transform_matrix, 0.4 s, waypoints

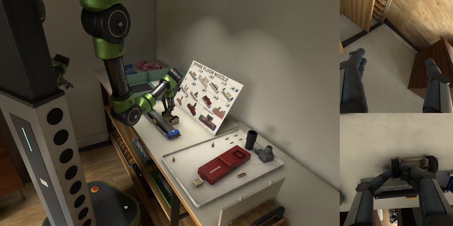R 497 -221 832, -2 -4 -100, -46 -89 4, 13, tips 0 -16 146, 12 14 147, -12 14 147. L 282 427 853, 33 35 -88, -94 6 -33, 126, tips 0 75 145, 12 -74 147, -12 -74 147. Base. Camera -496 -797 1529, 74 41 -53, 50 -86 2
right matrix: 0.888 -0.460 -0.019 0.497 -0.460 -0.887 -0.040 -0.221 0.001 0.045 -0.999 0.832; gripper: 0.013; thumb: 0.000 -0.016 0.146; index: 0.012 0.014 0.147; middle: -0.012 0.014 0.147
left matrix: 0.061 -0.941 0.333 0.282 -0.937 0.061 0.345 0.427 -0.345 -0.333 -0.877 0.853; gripper: 0.126; thumb: 0.000 0.075 0.145; index: 0.012 -0.074 0.147; middle: -0.012 -0.074 0.147
base: 0.000 0.000 0.000

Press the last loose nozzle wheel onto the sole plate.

right matrix: 0.888 -0.459 -0.020 0.497 -0.460 -0.887 -0.039 -0.221 0.000 0.044 -0.999 0.852; gripper: 0.038; thumb: 0.000 -0.031 0.146; index: 0.012 0.029 0.147; middle: -0.012 0.029 0.146
left matrix: 0.061 -0.941 0.334 0.281 -0.937 0.061 0.344 0.427 -0.344 -0.334 -0.877 0.853
